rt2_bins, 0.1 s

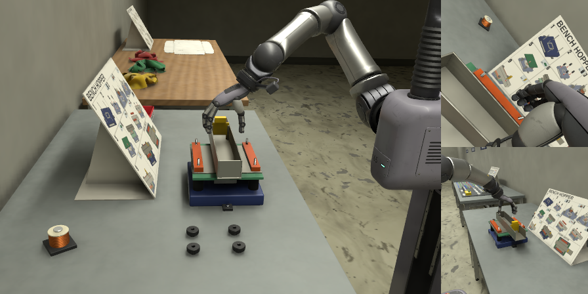R 486 -107 161, 0 0 -100, 100 0 0, 69, tips 13 0 105, 17 80 106, 4 82 105, -11 82 102. Base. Camera 612 885 522, -11 -92 -38, -99 10 4

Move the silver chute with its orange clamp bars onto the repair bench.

0 128 128 120 128 128 128 27 128 128 128 128 128 128 128 128 128 128 128 128 128 128 128
